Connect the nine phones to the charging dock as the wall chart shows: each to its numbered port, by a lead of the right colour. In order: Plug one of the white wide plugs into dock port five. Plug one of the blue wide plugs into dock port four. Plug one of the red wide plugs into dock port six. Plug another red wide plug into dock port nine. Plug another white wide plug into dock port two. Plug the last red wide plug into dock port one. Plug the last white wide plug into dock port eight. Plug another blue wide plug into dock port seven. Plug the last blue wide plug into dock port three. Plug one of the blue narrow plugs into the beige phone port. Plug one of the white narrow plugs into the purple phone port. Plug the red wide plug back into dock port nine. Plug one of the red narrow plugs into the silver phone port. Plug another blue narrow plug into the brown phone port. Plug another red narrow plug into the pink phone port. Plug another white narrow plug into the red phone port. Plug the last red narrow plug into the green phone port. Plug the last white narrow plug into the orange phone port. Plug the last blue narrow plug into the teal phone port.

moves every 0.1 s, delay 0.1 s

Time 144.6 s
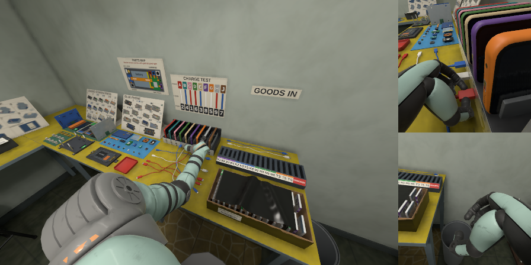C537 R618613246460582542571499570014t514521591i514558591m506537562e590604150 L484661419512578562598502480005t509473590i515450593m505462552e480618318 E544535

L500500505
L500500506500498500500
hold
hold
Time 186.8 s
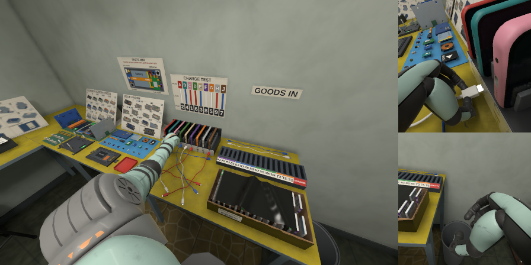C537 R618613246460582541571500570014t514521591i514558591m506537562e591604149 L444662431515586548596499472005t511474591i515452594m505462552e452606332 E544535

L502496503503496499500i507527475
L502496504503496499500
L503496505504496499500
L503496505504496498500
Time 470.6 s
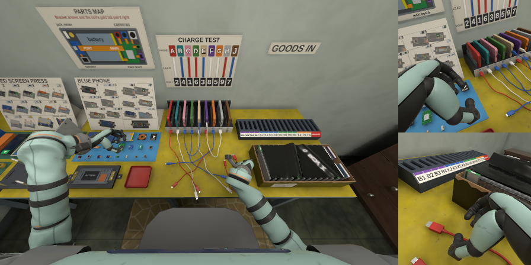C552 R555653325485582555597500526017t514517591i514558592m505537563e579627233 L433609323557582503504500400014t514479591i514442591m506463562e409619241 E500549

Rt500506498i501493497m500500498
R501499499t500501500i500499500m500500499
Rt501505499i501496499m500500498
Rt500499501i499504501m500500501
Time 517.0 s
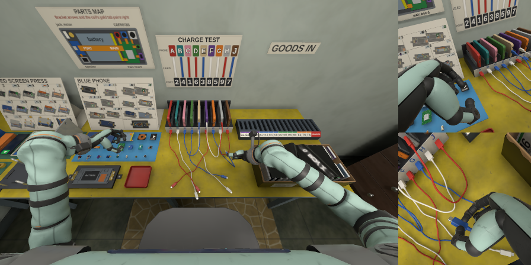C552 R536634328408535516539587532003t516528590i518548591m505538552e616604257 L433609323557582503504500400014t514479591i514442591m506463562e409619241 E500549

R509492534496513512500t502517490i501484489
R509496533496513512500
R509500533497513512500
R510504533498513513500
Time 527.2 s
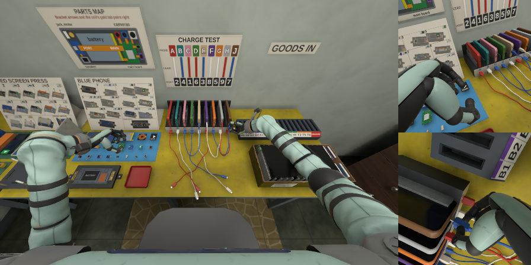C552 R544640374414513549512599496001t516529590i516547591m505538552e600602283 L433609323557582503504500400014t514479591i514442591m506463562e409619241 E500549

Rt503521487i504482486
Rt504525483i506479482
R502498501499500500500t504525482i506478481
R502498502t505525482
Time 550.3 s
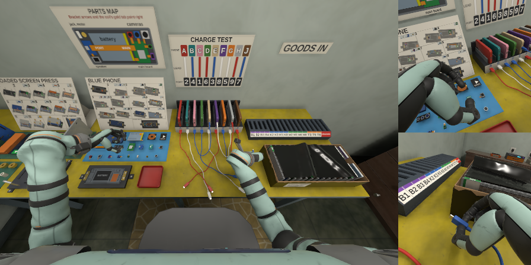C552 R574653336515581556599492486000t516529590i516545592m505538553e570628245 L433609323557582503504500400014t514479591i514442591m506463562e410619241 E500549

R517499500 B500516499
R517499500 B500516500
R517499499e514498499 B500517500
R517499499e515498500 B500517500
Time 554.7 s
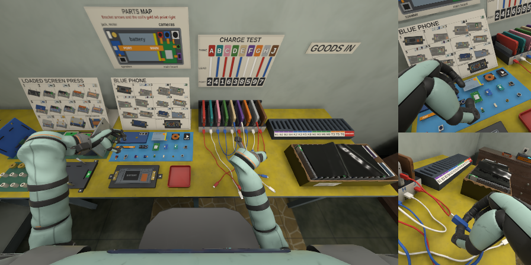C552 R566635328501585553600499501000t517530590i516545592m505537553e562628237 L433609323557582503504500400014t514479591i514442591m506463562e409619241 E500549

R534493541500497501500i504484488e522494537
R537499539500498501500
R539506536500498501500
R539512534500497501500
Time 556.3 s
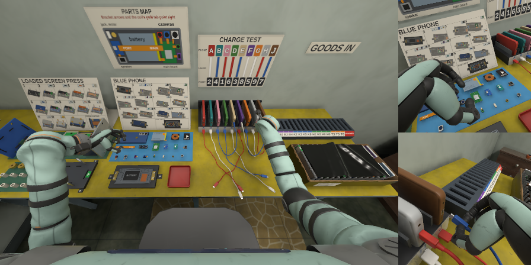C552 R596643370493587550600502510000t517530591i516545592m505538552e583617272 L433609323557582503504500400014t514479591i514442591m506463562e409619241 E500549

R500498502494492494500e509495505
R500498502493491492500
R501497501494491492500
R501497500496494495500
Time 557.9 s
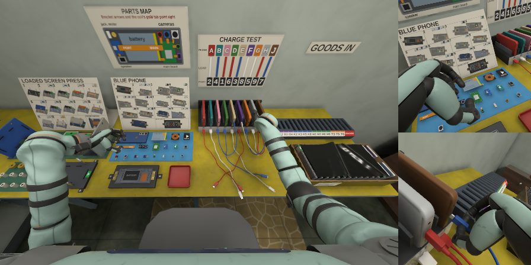C552 R597644374499591542597491522000t516530590i516545592m505538553e586613276 L433609323557582503504500400014t514479591i514442591m506463562e409619241 E500549

R500497500499507500500t501513493i502487491
R497496500496511500500i502489492
R496496500500512500500t502509495i502491495
R496497500504509500500t502511494i502490493
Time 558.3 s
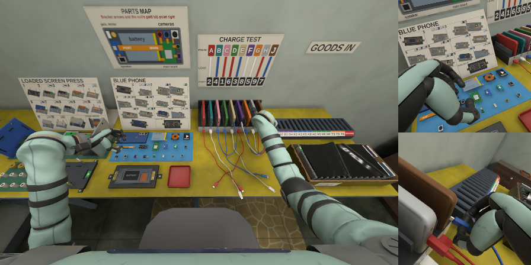C552 R597643374504591540599492508000t514530590i516544591m505537553e580613280 L433609323557582503504500400014t514479591i514442591m506463562e409619241 E500549

R497497500t503513493i503488492
R499496501500499500500t503515492i503487491
R499496501499498500500t503516490i503485489
Rt504517490i504485488
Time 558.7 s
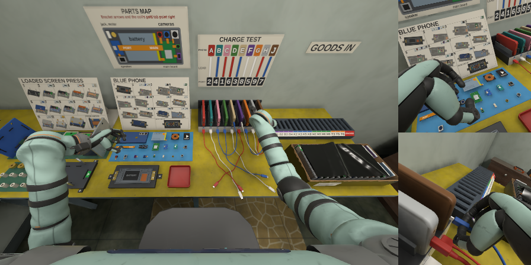C552 R596643374505591541599492506000t514530590i516544591m505537553e579613280 L433609323557582503504500400014t514479591i514442591m506463562e409619241 E500549

R499497501500499500500
hold
hold
R499498498
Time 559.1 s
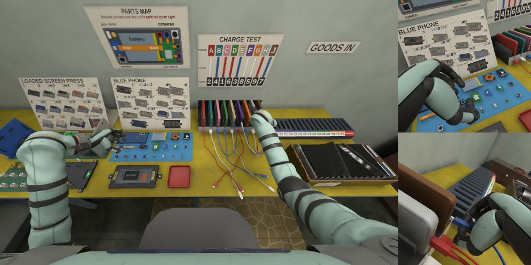C552 R596642374505591541599492507000t514530590i516544591m505537553e580613280 L433609323557582503504500400014t514479591i514442591m506463562e409619241 E500549

R499498496
hold
Rt502513493i502488492
R501498498t502508496i502492496m500501499
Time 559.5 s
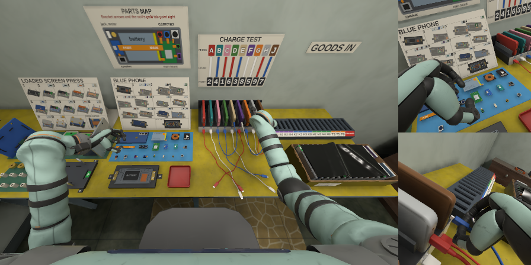C552 R596642373505591541599492507000t515530590i516544591m505537553e580613279 L433609323557582503504500400014t514479591i514442591m506463562e409619241 E500549

Rt501507496i501493496
hold
hold
hold
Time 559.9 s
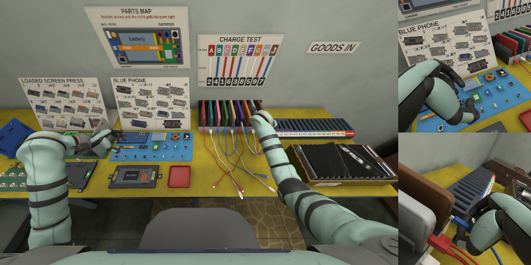C552 R596642373505591541599492507000t516530590i516544591m505538552e580614279 L433609323557582503504500400014t514479591i514442591m506463562e409619241 E500549

hold
hold
R500499499497503504500
R500499499495506507500
R499499500494507508500e493490514
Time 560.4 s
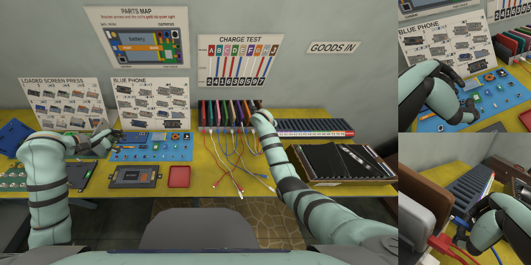C552 R596642373502593538600497503000t516530590i516544591m505538552e578612281 L433609323557582503504500400014t514479591i514442591m506463562e409619241 E500549

R499499500494507508500
R500498500496504505500t502509496i502492495m500499501
R500499499499501502500t502508497i502493496
hold
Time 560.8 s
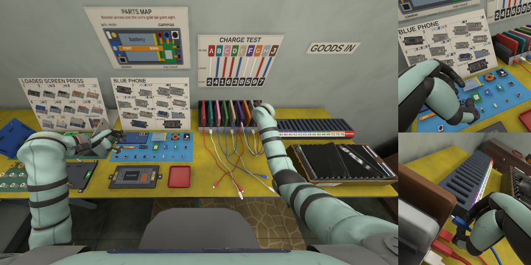C552 R596643373497595532600505497000t516530590i516544591m505538552e576610285 L433609323557582503504500400014t514479591i514442591m506463562e409620240 E500549

hold
Rt501508496i497492494
hold
hold
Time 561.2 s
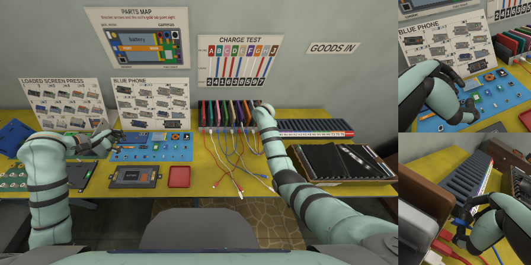C552 R596643373496595532600505497000t515530590i520544591m505537553e576610285 L433609323557582503504500400014t514479591i514442591m506463562e409620241 E500549

hold
hold
R501499498496504500500
R501499497492509499500t503508496i499492495
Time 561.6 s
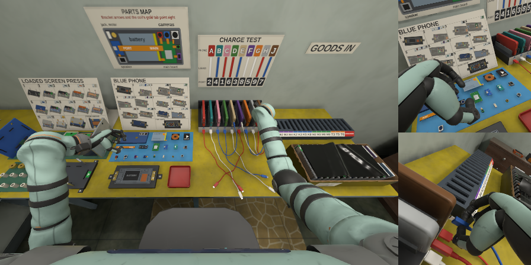C552 R596643373497595532600505496000t515530590i518544591m505537553e576610285 L433609323557582503504500400014t514479591i514442591m506463562e409619241 E500549

R500499498490510499500
R500498499490508499500
R500498499493505499500
hold
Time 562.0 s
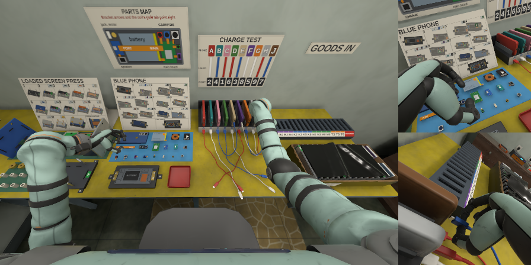C552 R596643372502598517598502482000t516530590i519544591m505537553e571603293 L433609323557582503504500400014t514479591i514442591m506463562e409619240 E500549

R501498498
hold
hold
hold
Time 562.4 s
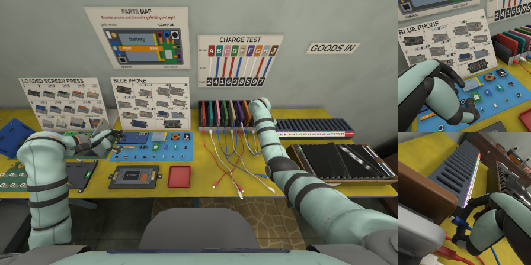C552 R596643372502599517598501482000t516530590i519544591m505537553e571603293 L433609323557582503504500400014t514479591i514442591m506463562e409620240 E500549

R501499500
R502500501500501500500
R502500501
R501499501
hold
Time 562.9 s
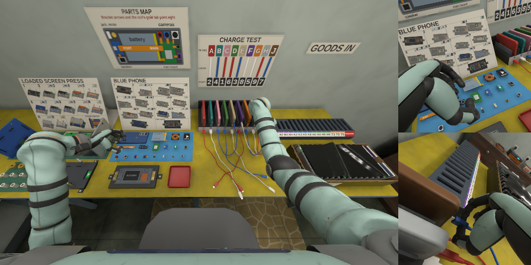C552 R597644372502599517598501481000t516530590i519544591m505537553e571602294 L433609323557582503504500400014t514479591i514442591m506463562e409619240 E500549

R499498500t503509496i498491494
Rt504511495i499489493
R499498500t504513493i500488491
R499498500t504514492
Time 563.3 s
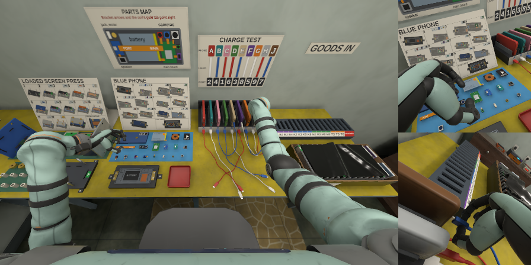C552 R596644373502599517598501481000t516530590i518544591m505537553e571602295 L433609323557582503504500400014t514479591i514442591m506463562e409620241 E500549

Rt504516491i503487491
R500498500t503518490i503486491
hold
R500498500t503517490i503486490
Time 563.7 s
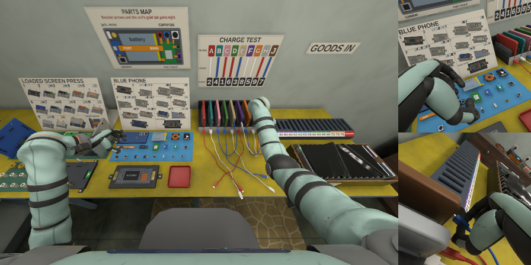C552 R596643373502599517598501481000t517530590i516544591m505537553e570602295 L433609323557582503504500400014t514479591i514442591m506463562e409620241 E500549

hold
hold
R500498500500497496500
R500498499500493493500
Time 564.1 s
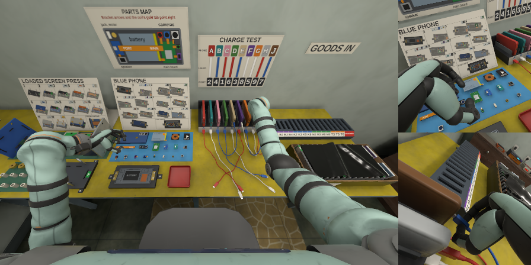C552 R596643373502599517598501481000t517531590i516544591m505537553e570602295 L433609323557582503504500400014t514479591i514442591m506463562e409620241 E500549

R501498498500492492500
R501498498501492493500
R501499498501490496500t502513493i502488492
R502499498500487498500t501508496i501492496m500501499
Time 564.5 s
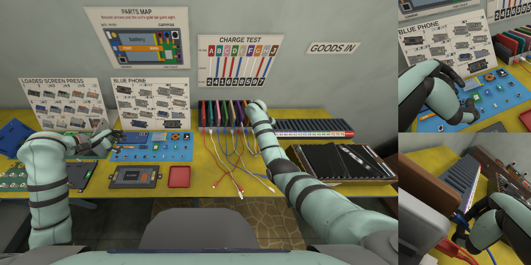C552 R596643372511598518599490492000t518531590i516544591m505537553e572605291 L433609323557582503504500400014t514479591i514442591m506463562e409619240 E500549

R502499498500486500500t501507497i501493496
R502499498500487500500i500492495
R502498499500492500500
hold
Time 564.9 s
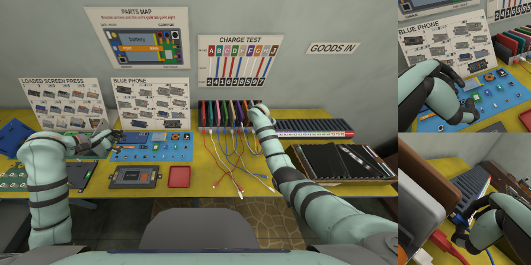C552 R597643372509598520599489511000t518530590i517545592m505538552e577609286 L433609323557582503504500400014t514479591i514442591m506463562e409620241 E500549

hold
hold
Ri499491494m500499501
hold
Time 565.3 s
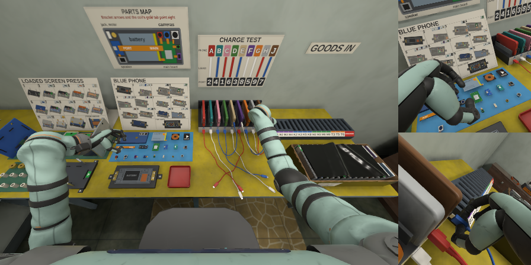C552 R597643372508598520598489514000t518530590i519545592m505538552e577609285 L433609323557582503504500400014t514479591i514442591m506463562e409619240 E500549

hold
R500499499i502493496
hold
Ri501493495
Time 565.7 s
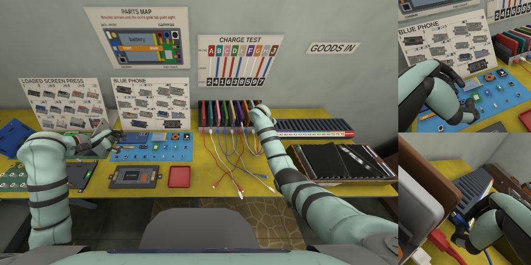C552 R597643372508598520598489513000t518530590i516545592m505537552e577609285 L433609323557582503504500400014t514479591i514442591m506463562e409620241 E500549

Ri499491494
hold
Ri501493496
hold
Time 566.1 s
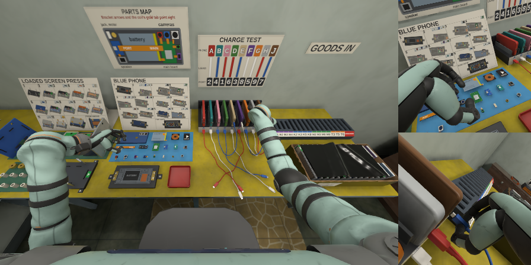C552 R597643372508598520598489513000t518530591i517544592m505537553e577609285 L433609323557582503504500400014t514479591i514442591m506463562e409619240 E500549

hold
R501499500
hold
R501499500
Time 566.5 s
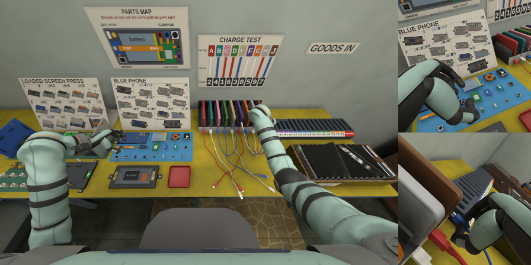C552 R597643372508598520598489513000t518530591i516545592m505537553e577609286 L433609323557582503504500400014t514479591i514442591m506463562e409619240 E500549

R501499501
hold
R500498501t500508496i502492495
R500498502t500510494i502490493
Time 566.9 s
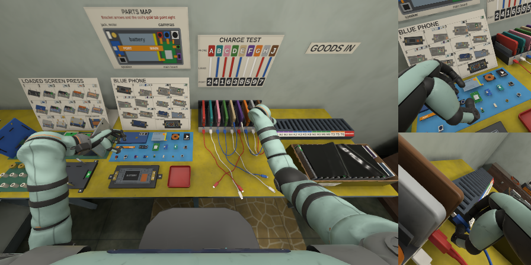C552 R597643373508598520598489513000t518530590i516545592m505537553e577609286 L433609323557582503504500400014t514479591i514442591m506463562e409620241 E500549

Rt501512493i503489492
Rt501514492i503487491
Rt502515491i503486490
Rt502517490i504485489
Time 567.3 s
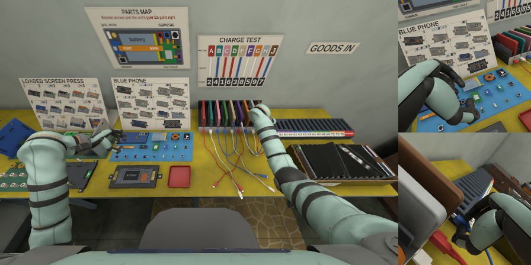C552 R597643373508598520598489513000t517530590i516544591m505537553e577608287 L433609323557582503504500400014t514479591i514442591m506463562e409620241 E500549

hold
hold
hold
R500497500
hold
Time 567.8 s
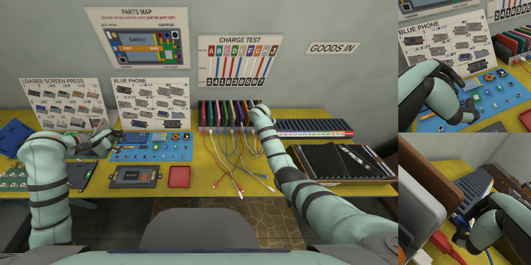C552 R597643373508598520598489513000t517531590i516544591m505537553e577608287 L433609323557582503504500400014t514479591i514442591m506463562e409620241 E500549

R499498500
R499497500
R499497500
hold
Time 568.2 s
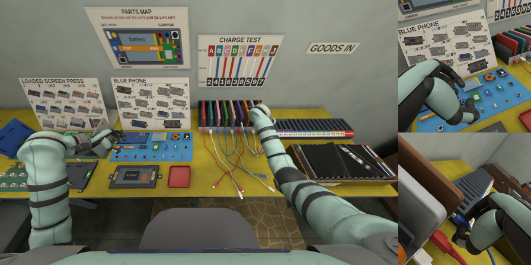C552 R597643373508598520598489513000t517531590i516544591m505537553e577609286 L433609323557582503504500400014t514479591i514442591m506463562e409620241 E500549

R499497501
hold
R499497501
hold
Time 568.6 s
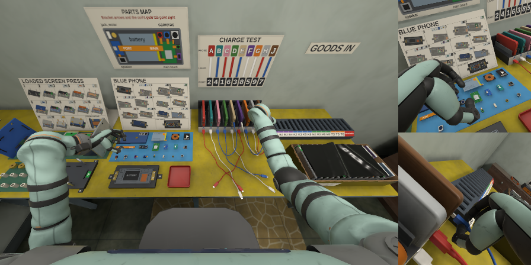C552 R596643373508598520598489513000t517531590i516544591m505537553e577609287 L433609323557582503504500400014t514479591i514442591m506463562e409620241 E500549

hold
R499498501
hold
R499498500
R499497500
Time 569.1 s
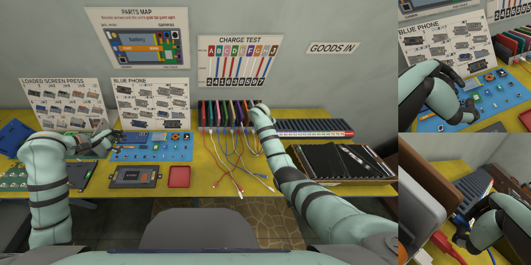C552 R596643373508598520598489513000t517531590i516544591m505537553e577609287 L433609323557582503504500400014t514479591i514442591m506463562e409620241 E500549

hold
R499498499
R499498499
R499498500
Rt501515491i503486490
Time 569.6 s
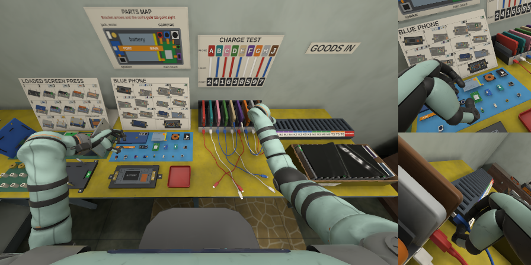C552 R596642373508598520598489513000t517531590i516544591m505537553e577609286 L433609323557582503504500400014t514479591i514442591m506463562e409620241 E500549

R500498501t501516490i504485489
hold
R500499502
R501499502e504497503
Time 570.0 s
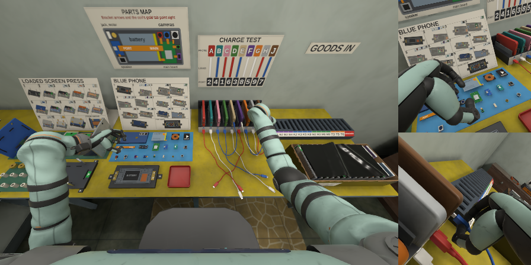C552 R596642373508598520598489513000t517531590i516544591m505537553e577609287 L433609323557582503504500400014t514479591i514442591m506463562e409620241 E500549

hold
hold
hold
L500499500500505500500
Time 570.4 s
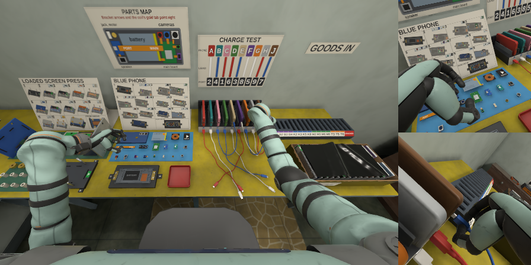C552 R596642374508598520598489513000t516531590i516544591m505537553e578608287 L433609323557582503504501400014t514479591i514442591m506463562e409619241 E500549

L500499500500511500500
L500498501500513500500
L500498501500511500500
L500498500500507500500
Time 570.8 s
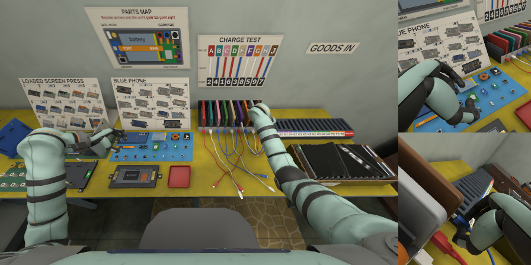C552 R596643374508598520598489513000t516531590i516544591m505537553e578608287 L433609323557582495491500400014t514479591i514442591m506463562e406617243 E500549

hold
hold
hold
hold
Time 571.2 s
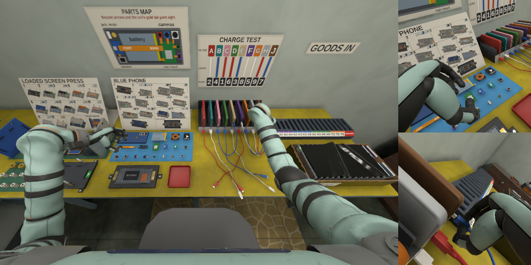C552 R596642374508598520598489513000t516531590i516544591m505537553e578608287 L433609323557582492485500401014t514479591i514442591m506463562e404616244 E500549

hold
L501499499
hold
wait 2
R500498499
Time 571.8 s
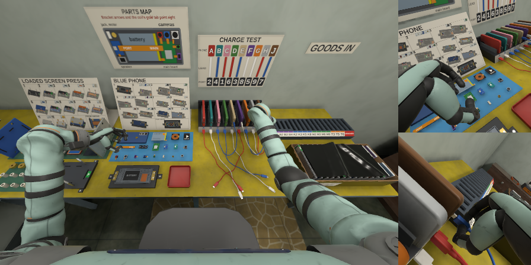C552 R596642374508598520598489513000t516531590i516544591m505537553e578608287 L433609323557582492485500401014t514479591i514442591m506463562e404616244 E500549

R500498498
R500500499
R500500499t501514492i503486490 L501499499
R500500499t501510495i502490493m500501499
